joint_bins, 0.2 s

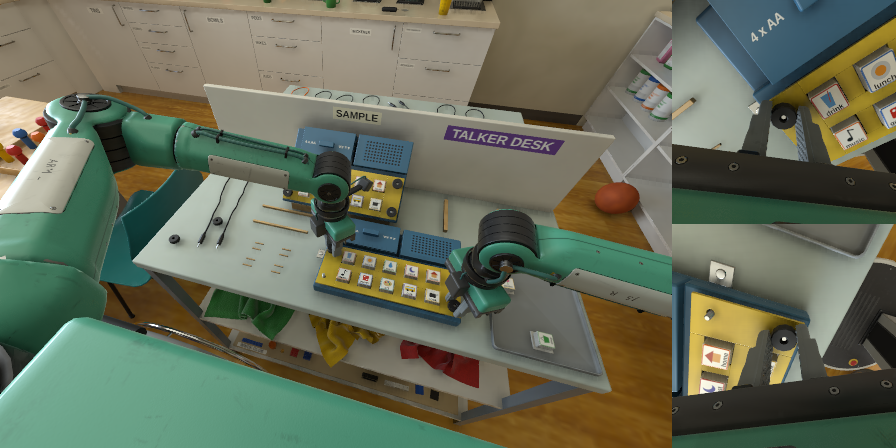R joints 74 45 -87 129 -104 90 -34, 418 -153 52, -1 1 -100, -89 -46 0, 24. L joints 90 37 -104 115 84 -77 33, 493 124 50, 0 -1 -100, -71 -70 1, 24. Torso joints 587. Base. Camera 130 19 574, 63 17 -76, 26 -97 0

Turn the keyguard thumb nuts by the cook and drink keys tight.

122 127 136 127 128 134 211 22 129 128 128 129 127 128 44 21 127 128 128 128
